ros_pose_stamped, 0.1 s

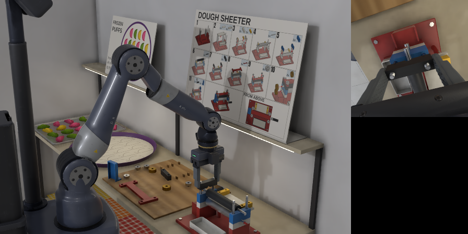R 502 -23 952, 0 0 -100, 98 17 0, 75. Base. Camera -227 -1352 1669, 40 87 -31, 91 -42 0
pose: {position: {x: 0.5020, y: -0.0231, z: 0.9519}, orientation: {x: 0.643, y: 0.766, z: -0.001, w: 0.001}}
gripper: {position: 0.0748}
base: {forward: 0.0000, left: 0.0000, turn_left: 0.000}

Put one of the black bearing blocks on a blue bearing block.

pose: {position: {x: 0.5025, y: -0.0235, z: 0.9367}, orientation: {x: 0.643, y: 0.766, z: 0.000, w: 0.004}}
gripper: {position: 0.0661}
base: {forward: 0.0001, left: 0.0001, turn_left: 0.000}
